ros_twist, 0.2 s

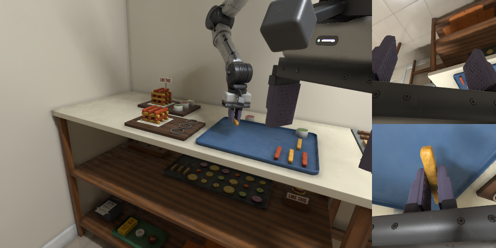R 155 -277 79, 0 0 -100, 94 -35 0, 13. L 461 229 266, 0 0 -100, 0 -100 0, 94. Base. Camera 680 353 346, -42 -84 -35, -90 44 4

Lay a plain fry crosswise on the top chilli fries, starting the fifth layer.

right_twist: {linear: {x: 0.185, y: -0.166, z: 0.026}, angular: {x: 0.01, y: 0.00, z: 0.65}}
right_gripper: {position: 0.010}
left_twist: {linear: {x: 0.000, y: 0.000, z: 0.000}, angular: {x: 0.00, y: 0.00, z: 0.00}}
left_gripper: {position: 0.094}
cmd_vel: {linear: {x: 0.000, y: 0.000}, angular: {z: 0.00}}
